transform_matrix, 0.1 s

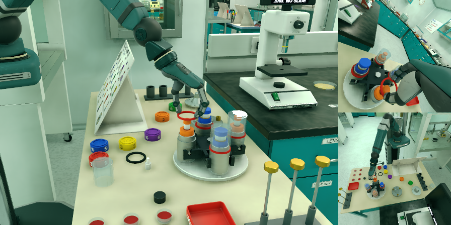R 477 -500 169, 0 0 -100, 62 -78 0, 40, tips 15 19 124, 21 73 125, 4 75 125. Base. Camera 67 -1152 485, 43 81 -39, 88 -47 0
matrix: 0.783 0.623 0.000 0.477 0.623 -0.783 0.000 -0.500 -0.001 0.000 -1.000 0.169; gripper: 0.040; thumb: 0.015 0.019 0.124; index: 0.021 0.073 0.125; middle: 0.004 0.075 0.125
base: 0.000 0.000 0.000

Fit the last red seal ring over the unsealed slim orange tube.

matrix: 0.783 0.622 -0.001 0.476 0.622 -0.783 -0.001 -0.500 -0.001 0.001 -1.000 0.166; gripper: 0.025; thumb: 0.016 0.026 0.123; index: 0.020 0.069 0.124; middle: 0.004 0.072 0.124
